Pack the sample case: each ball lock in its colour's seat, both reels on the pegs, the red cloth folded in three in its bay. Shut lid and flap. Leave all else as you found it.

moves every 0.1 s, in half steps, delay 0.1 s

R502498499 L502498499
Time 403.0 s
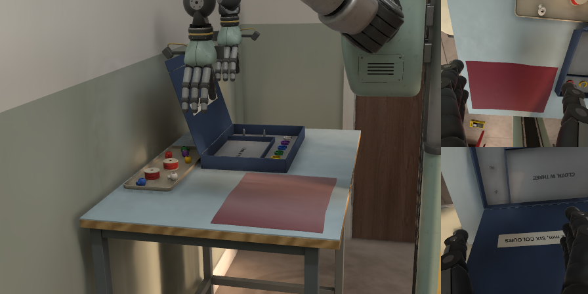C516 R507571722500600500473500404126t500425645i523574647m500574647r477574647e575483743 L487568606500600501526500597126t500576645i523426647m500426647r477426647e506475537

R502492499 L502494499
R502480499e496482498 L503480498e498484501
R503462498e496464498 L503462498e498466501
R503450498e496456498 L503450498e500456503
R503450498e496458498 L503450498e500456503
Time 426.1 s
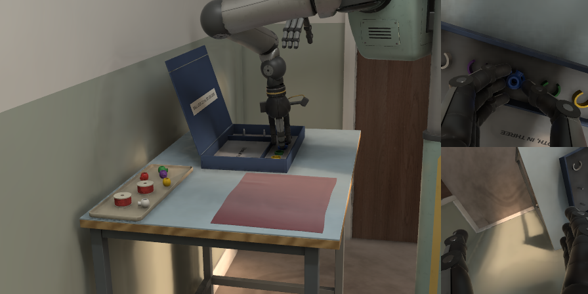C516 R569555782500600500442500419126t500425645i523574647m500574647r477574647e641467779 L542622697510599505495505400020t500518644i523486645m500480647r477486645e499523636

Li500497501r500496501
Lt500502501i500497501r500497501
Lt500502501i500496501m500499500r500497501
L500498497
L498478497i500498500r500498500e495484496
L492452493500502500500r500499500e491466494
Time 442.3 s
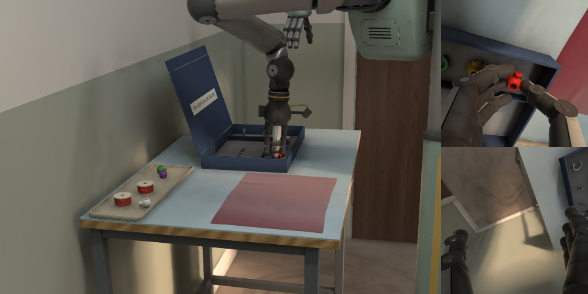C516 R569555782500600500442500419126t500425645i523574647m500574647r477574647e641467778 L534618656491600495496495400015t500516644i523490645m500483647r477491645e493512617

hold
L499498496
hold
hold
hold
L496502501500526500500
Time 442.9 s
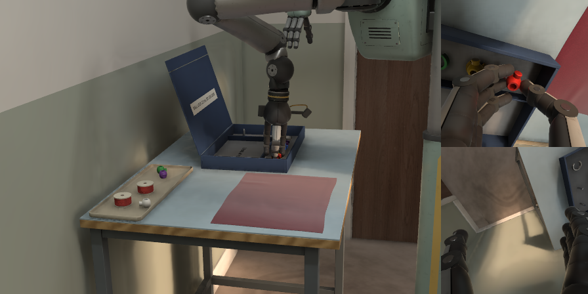C516 R569555782500600500442500419126t500425645i523574647m500574647r477574647e641467778 L533618656492600495496495400015t500516644i523490645m500483647r477491645e493512616

L492504503500548500500
L496504501500536500500
L499504498t500494498m500510497r500501500
L502508499t500498499m500503499
L502510499t500501500m500499500r500499500
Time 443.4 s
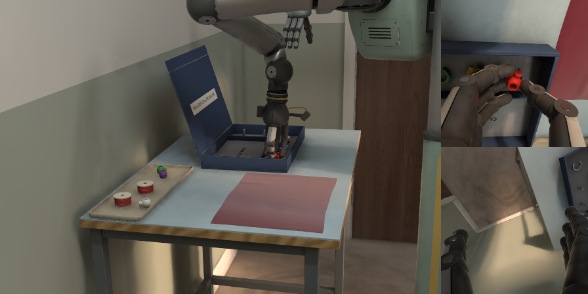C516 R569555782500600500442500419126t500425645i523574647m500574647r477574647e641467778 L532619656491600497472495404015t500516644i523490645m500482647r477491645e492513615

Li500499500
Lt500501500i500498500r500498500
Lt500501500m500499500r500498500
Lt500503500i500497500m500498500r500497500
Lt500502500i500499500m500499500r500498500
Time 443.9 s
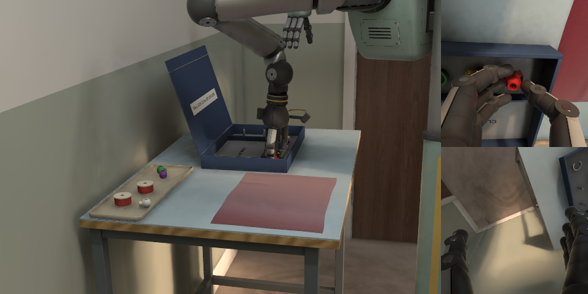C516 R569555782500600500442500419126t500425645i523574647m500574647r477574647e641467778 L532621656491600497472495404019t500517645i523489645m500480648r477490645e493514615

Lt500503500i500495501m500498500r500495501
Lt500503500i500494501m500500499r500494501
Li500494501r500493501
Li500495501r500495501
hold
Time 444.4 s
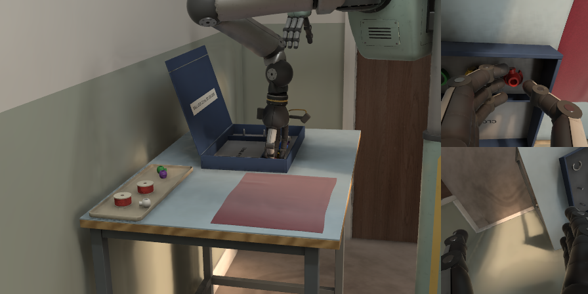C516 R569555782500600500442500419126t500425645i523574647m500574647r477574647e641467778 L532621656491600497472495404024t500521645i523483646m500479647r477483646e493514615

L502494499i500498501
L502472499
L498450497t500502500i500498500m500499499r500497500
L468438486502500499500t500506500i500494500m500495500r500494500
L433442470500498497500r500494500e495446409
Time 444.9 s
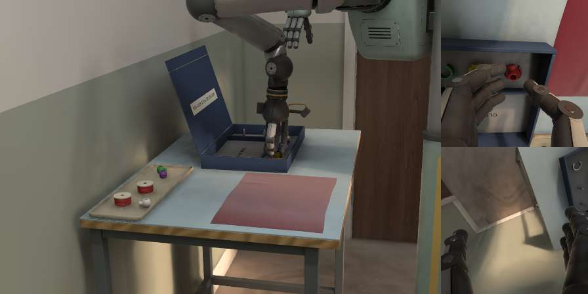C516 R569555782500600500442500419126t500425645i523574647m500574647r477574647e641467778 L532615656491600497472495404025t500522645i523480647m500479647r477480646e492510614

L404464461502498496500e503460382
L388490456502498496500e511486383
L377500451500496497500e516494394
L380502451500496497500m500499500e519496417
L381500456502498496500e518500437
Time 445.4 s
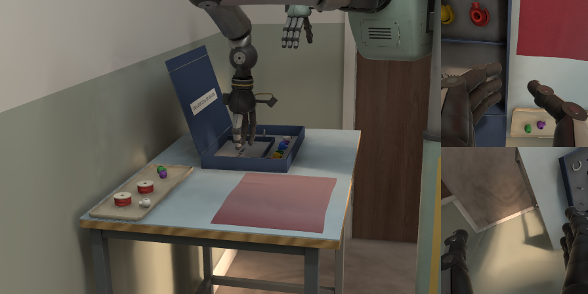C516 R569555782500600500442500419126t500425645i523574647m500574647r477574647e641467778 L506607646494600498474497403034t500527645i523474647m500475647r477474646e494501585

L382500460502498496500e513502461
L381508476500498497500e500500497
L379514497500498497500e488500531
L386520524500498497500
L399526542502498499500
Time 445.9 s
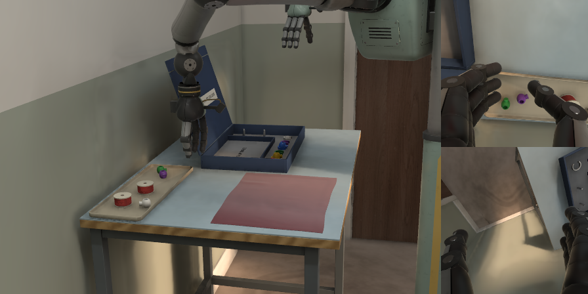C516 R569555782500600500442500419126t500425645i523574647m500574647r477574647e641467778 L472609638499600500477499403035t500527645i523474647m500474647r477474646e496501578

L424522541500498500500
L450512529
L476502515501498502500
hold
L502498499
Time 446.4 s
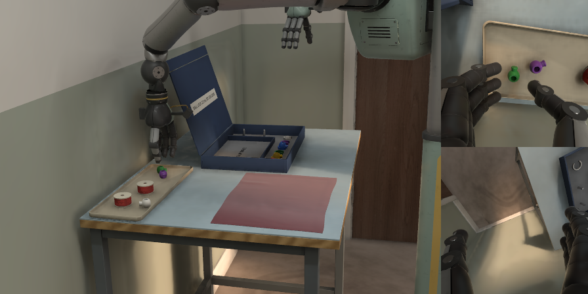C516 R569556782500600500442500419126t500425645i523574647m500574647r477574647e641467779 L454614646501600500478500402035t500527645i523474647m500474647r477474646e492505594

hold
L500502500t500499500i500502500m500502500r500501500
L498514501t500498500i500501500
L496526501t500494498i500503499m500503499r500503499
L496530498t500498500i500502500m500503500r500502500
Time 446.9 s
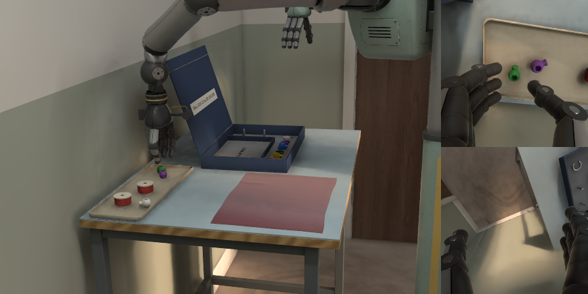C516 R569555782500600500442500419126t500425645i523574647m500574647r477574647e641467779 L453615647501600500479501402034t500527645i523475647m500475647r477475646e492506595

L497530500500502500500i500501500m500501500r500500501
L500526500t500497500i500502500m500502500r500501500
L503520500t500499500i500502500m500502500r500502500
L502510499t500495500i500505500m500506500r500506500
Lt500493500i500508500m500508500r500508500
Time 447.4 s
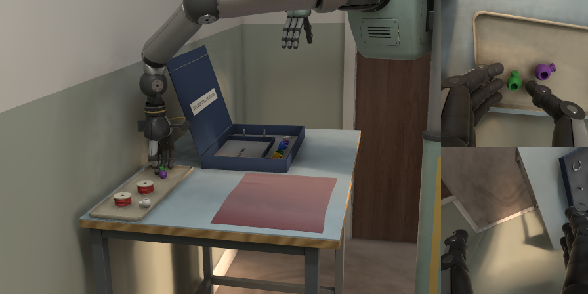C516 R569555782500600500442500419126t500425645i523574647m500574647r477574647e641467779 L452623647501600500478500402028t500523644i523477646m500478646r477477646e492511598

Lt500491500i500510500m500505500r500510500
Lt500496500i500504500m500505500r500505500
Lt500502500i500505500m500501500r500505500
Lt500499500i500500499m500502499r500501500
Lt500494498i500502499m500504498r500502499
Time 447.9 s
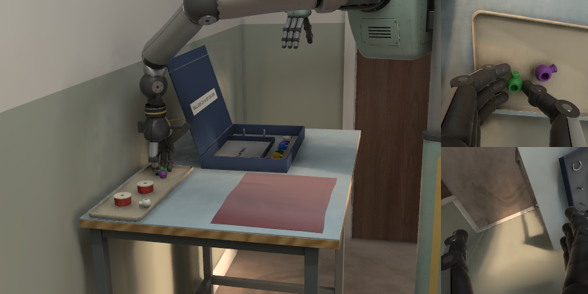C516 R569555782500600500442500419126t500425645i523574647m500574647r477574647e641467779 L452624647501600500478500402017t500518645i523486646m500483647r477486646e492511598

Lt500489496i500503498m500505498r500503498
Lt500489496i500504499m500506498r500504498
Lm500507498
Lm500509497
hold
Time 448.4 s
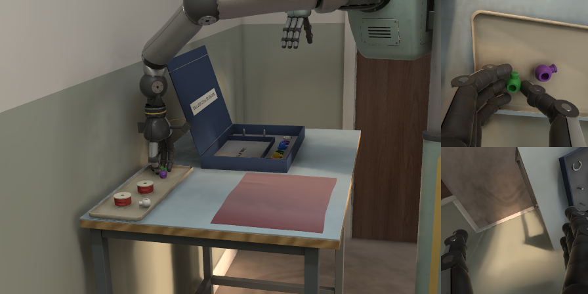C516 R569555782500600500442500419126t500425645i523574647m500574647r477574647e641467779 L452624647501600500478500402015t500515644i523488645m500482647r477490645e492511598

Lm500510497
hold
hold
L503498500
hold
L503498500
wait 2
L503470498e497482500
L511440495e500462483
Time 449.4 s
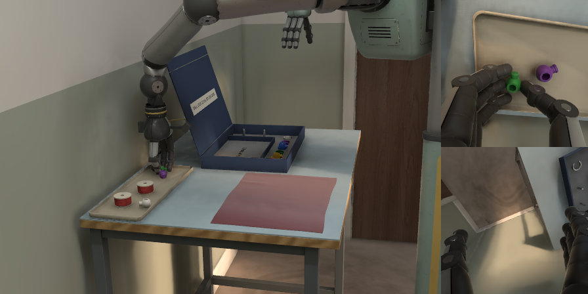C516 R569555782500600500442500419126t500425645i523574647m500574647r477574647e641467779 L453623647501600500478500402015t500515644i523488646m500482647r477491645e492511598

L541426482e503454450
L576430464
L600448454
L617468454
L627482477
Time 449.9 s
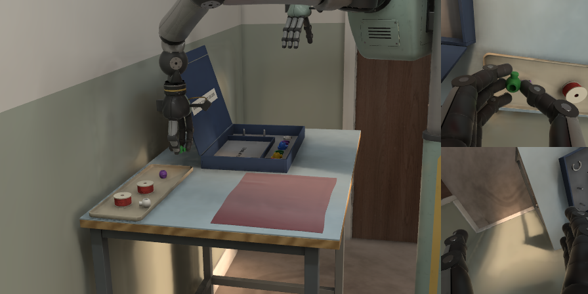C516 R569555782500600500442500419126t500425645i523574647m500574647r477574647e641467778 L470607639500600500478500402015t500515644i523488646m500482647r477491644e495501581

L629490510t500493498i500504499e505496489
L619496547e487496539
L610500576e475498578
L604504588e474506603
L602508589e479510617
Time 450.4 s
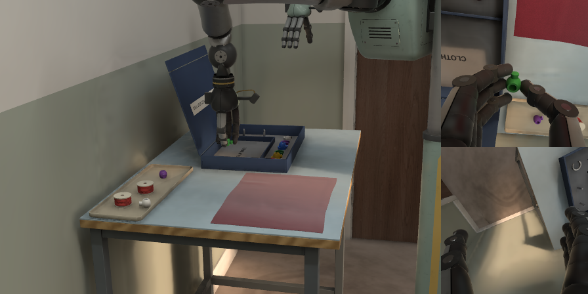C516 R569555782500600500442500419126t500425645i523574647m500574647r477574647e641467778 L502605649500600500478500403015t500516644i523489646m500482647r477491644e495500582

L601506587e486508619
L603504586e496512627
L601504584e506518627
L596506583e516520627
L577520568e522522605
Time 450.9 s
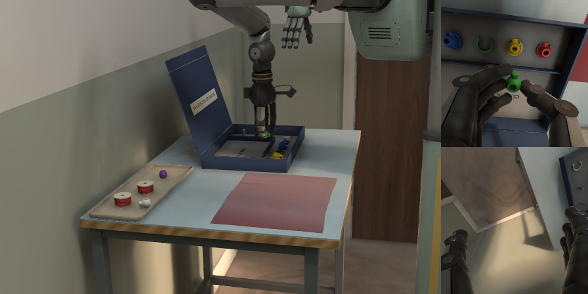C516 R569555782500600500442500419126t500425645i523574647m500574647r477574647e641467778 L529607674500600500478500403015t500516644i523489646m500482647r477491644e492504616

L556536546
L531546522
L510544507
L500528497
hold
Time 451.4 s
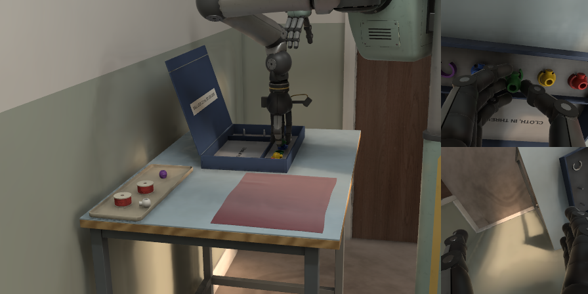C516 R569555782500600500442500419126t500425645i523574647m500574647r477574647e641467778 L540617683500600499478500402015t500516644i523489646m500482647r477491644e497512635

L500498497
hold
hold
L499504498
L499512498t500494498m500508497
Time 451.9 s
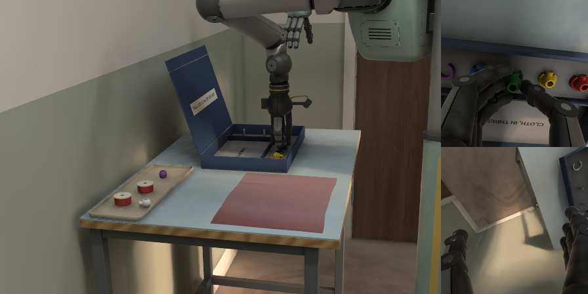C516 R569555782500600500442500419126t500425645i523574647m500574647r477574647e641467778 L540618683500600500478500403015t500516644i523489646m500482647r477491644e497513635

L500516497t500498499i500501499m500503499
L500514497t500501500i500499500m500499500
L502508499r500499500
L502502499t500501500i500499500m500499500r500498500
Lt500501500i500499500m500499500
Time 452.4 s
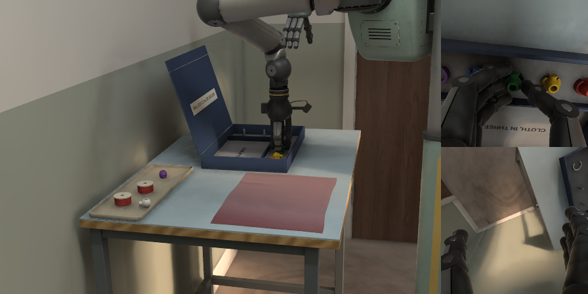C516 R569555782500600500442500419126t500425645i523574647m500574647r477574647e641467778 L540621683500600500478500403018t500517644i523487646m500481647r477491644e498515635

Lt500502500i500498500m500498500r500497500
hold
Li500497500m500499500r500497501
Li500497500m500501499r500496501
L499498496t500501500i500497500m500502499r500495501
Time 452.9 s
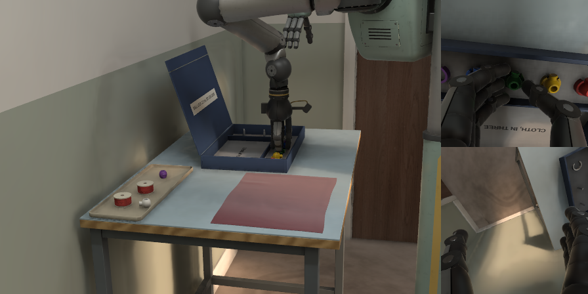C516 R569555782500600500442500419126t500425645i523574647m500574647r477574647e641467778 L540622683500600500478500403022t500519644i523485646m500479647r477487645e498515635

Lr500496501
Li500498501r500497501
Lm500501500
hold
Lt500502500i500498500m500499500r500497500
hold
L500486497
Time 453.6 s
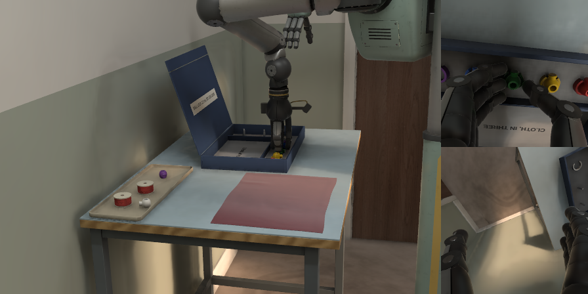C516 R569555782500600500442500419126t500425645i523574647m500574647r477574647e641467778 L539621683500600500478500403022t500520645i523481647m500481646r477481646e497515635

L500460497
L482442486500506500500t500504500i500496500m500496500r500497500e488452477
L454436464500516500500t500506500i500494500m500494500r500494500
L427450447500526500500
L407476434502532499500
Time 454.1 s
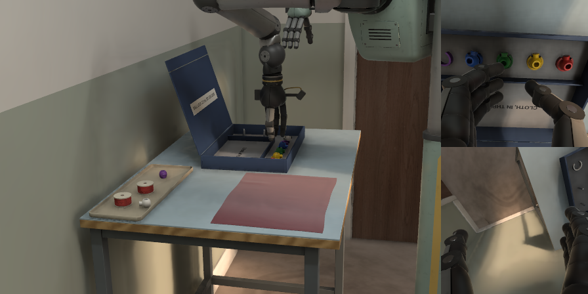C516 R570556782500600499442499419126t500425645i523574647m500574647r477574647e641468778 L533609679500600500470500405030t500525645i523476647m500476646r477476646e495506628

L400494427502536499500
L397500427500536500500e494482398
L397500427498536501500e500480406
L398498428498536501500e506488414
L398500428500538500500e510492423
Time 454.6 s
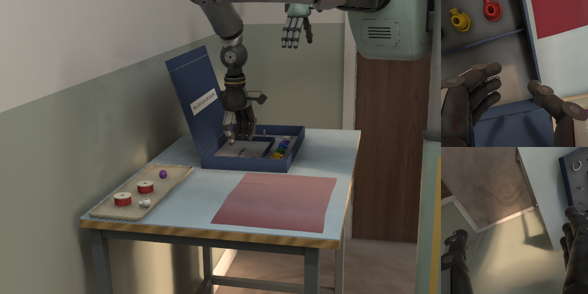C516 R569555782500600500442500419126t500425645i523574647m500574647r477574647e641467778 L507607661501600501443501418035t500527645i523474647m500474646r477474646e492500598

L396500430500538500500e512502432
L394502434501538502500e512512442
L390512442501538502500
L390518454498538501500
L390522469500536503500
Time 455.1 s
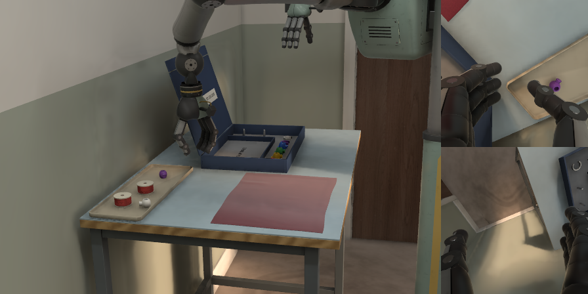C516 R569555782500600500442500419126t500425645i523574647m500574647r477574647e641467779 L475609641501600501416502445035t500527645i523474647m500474646r477474646e495501580

L405522478500530503500
L431516486500522503500
L460508492500514503500
L485502496501506502500
L500498497500502500500
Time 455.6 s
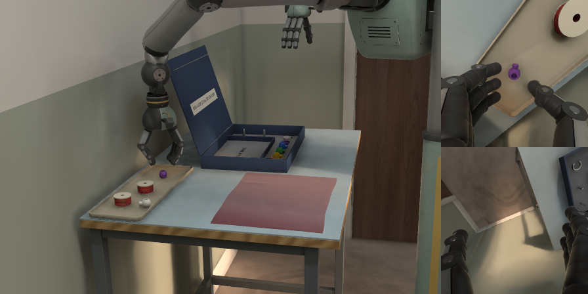C516 R569555782500600500442500419126t500425645i523574647m500574647r477574647e641467779 L455614637500600500406501465035t500527645i523474647m500474646r477474646e494503586

hold
L503498500
hold
hold
L504498502
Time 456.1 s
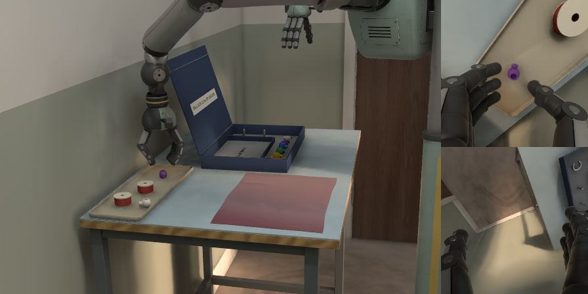C516 R569555782500600500442500419126t500425645i523574647m500574647r477574647e641467779 L455614636501600500406501465035t500527645i523474647m500474646r477474646e494503586

hold
hold
hold
L501522502t500499500i500502500m500502500r500502500
L502542503t500497500r500501500
L501542502500502500500t500499500i500501500m500501500
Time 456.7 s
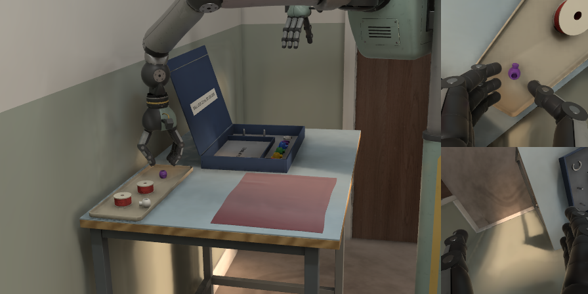C516 R569555782500600500442500419126t500425645i523574647m500574647r477574647e641467779 L455616637501600500406501465035t500527645i523474647m500474646r477474646e493504587

L501532502t500496500i500504500m500504500r500503500
L503518500t500494500i500507500m500507500r500507500
Lt500491500i500510500m500510500r500510500
Lt500490500i500507500m500510500r500511500
Lt500496499i500502499m500502499r500501499
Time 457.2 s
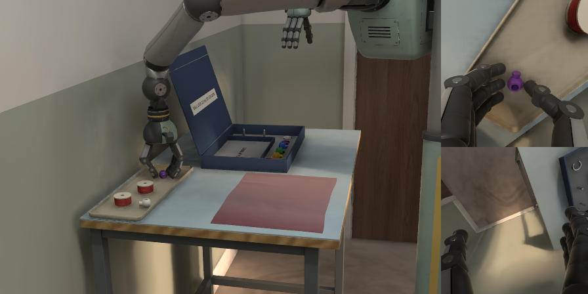C516 R569555782500600500442500419126t500425645i523574647m500574647r477574647e641467779 L455624638501600500406501466022t500521645i523481647m500481647r477480646e493509590

Lt500493498i500503499m500503499r500501499
Lt500491496i500504498m500505497r500501499
Lt500492497m500506498
Lt500492497i500504499m500508497r500503499
L502498496m500510497
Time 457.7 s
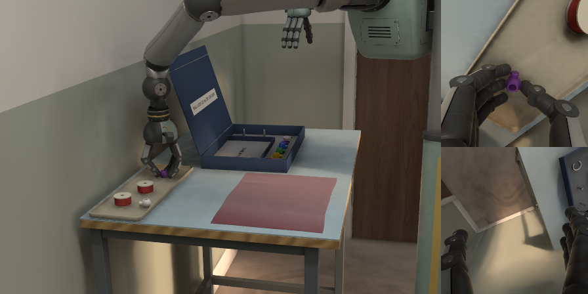C516 R569555782500600500442500419126t500425645i523574647m500574647r477574647e641467779 L455624638501600500406501466016t500515644i523487645m500482647r477485645e493509590

Lt500494498r500502500
hold
L502496499
Lt500493498m500510497
hold
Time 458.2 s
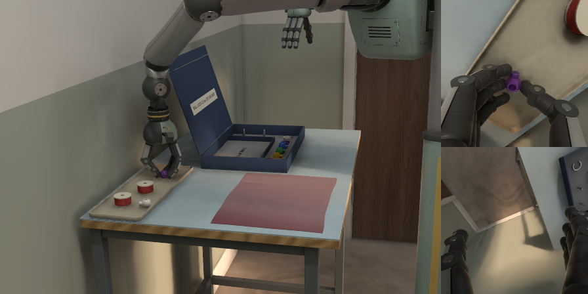C516 R569555782500600500442500419126t500425645i523574647m500574647r477574647e641467779 L455624637501600500406501466015t500515644i523488645m500482647r477487645e493508589

L503484500
L503456500
L525434504501494502500
L563426511500484500500
L596436516500476500500
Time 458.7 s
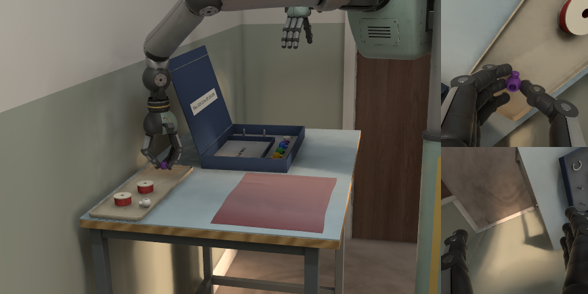C516 R569555782500600500442500419126t500425645i523574647m500574647r477574647e641467779 L457616638500600501407500464015t500515644i523488645m500482647r477488645e494504585

L618458523500472500500
L626476537499470498500e500496500
L622486552499468498500e491496531
L614494570499466498500e484500566
L601500587499468498500e480504591
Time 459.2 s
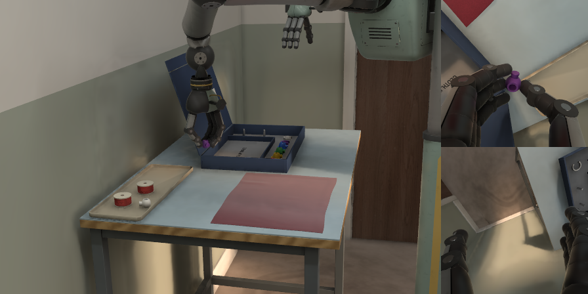C516 R569555782500600500442500419126t500425645i523574647m500574647r477574647e641467778 L484605645500600500417500444015t500515644i523488645m500482647r477488645e495501581

L594504595500468497500e486512609
L592504599502468499500e491514613
L592504599500468500500e497518621
L590504595500468500500e508518623
L591504597502468499500e518520623
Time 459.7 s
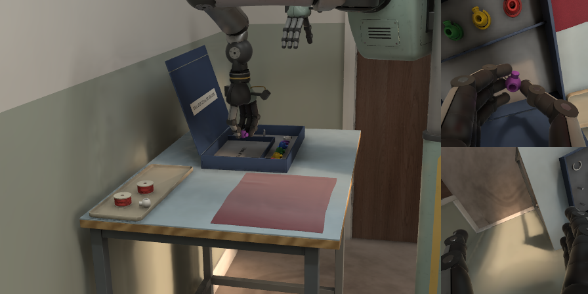C516 R569555782500600500442500419126t500425645i523574647m500574647r477574647e641467779 L513606673500600500440500420015t500515644i523488645m500482647r477488645e492504610

L590504595502468499500i500503500m500511497r500501500e528516623
L590504595500468500500e542500628
L588504597500468500500e553502623
L577510585501472502500e553514600
L560526562503478500500t500492497i500503498m500512496
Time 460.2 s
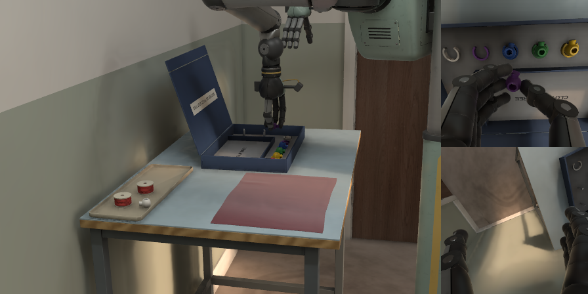C516 R569555782500600500442500419126t500425645i523574647m500574647r477574647e641467778 L538608700501600500467500406015t500515644i523488646m500482647r477488645e501506645

L537540537502486499500
L516548515
L504538502
hold
L500500497501500502500
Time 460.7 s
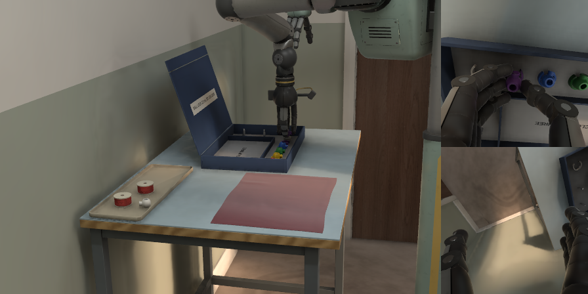C516 R569555782500600500442500419126t500425645i523574647m500574647r477574647e641467778 L547617710501600500478500402015t500515644i523489645m500483647r477488645e509515656

L500498497
hold
hold
hold
L499498496
L499498496
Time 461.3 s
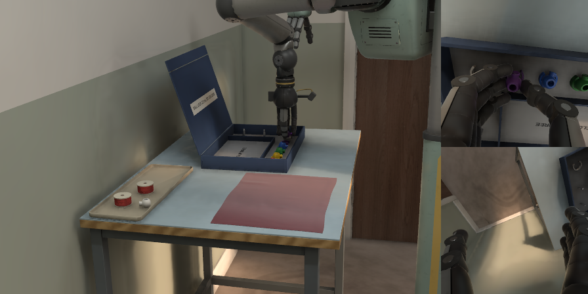C516 R569555782500600500442500419126t500425645i523574647m500574647r477574647e641467778 L547618711500600500478500402015t500515644i523489645m500483647r477488645e509515657

hold
hold
L498506497
L496514495t500494498i500502500m500509497
L498518497t500498499i500501500m500503499
L500516497t500501500i500499500m500499500
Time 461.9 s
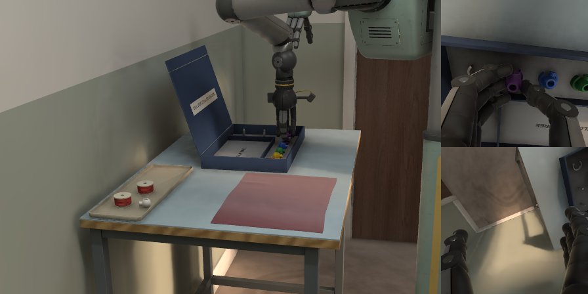C516 R569555782500600500442500419126t500425645i523574647m500574647r477574647e641467778 L546620710500600500478500402015t500515644i523488645m500483647r477488645e509516656

L502508499r500499500
Lt500501500i500499500m500499500r500498500
L500500497t500501500i500499500m500499500
Lt500501500i500498500m500499500r500498500
L500498497t500501500m500499500
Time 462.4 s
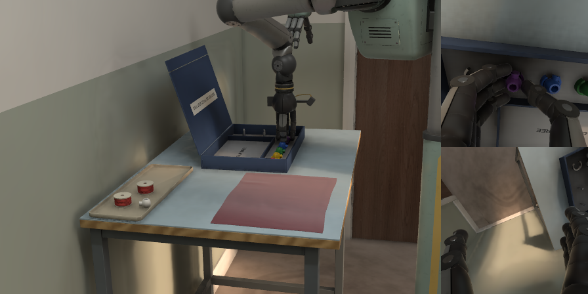C516 R569555782500600500442500419126t500425645i523574647m500574647r477574647e641467778 L546622710500600500478500402019t500517644i523487645m500481647r477487645e510517656

Lm500499500
Lr500499500
L502498499i500499500r500498500
Lt500501500i500497501m500501500r500497501
Lr500497501
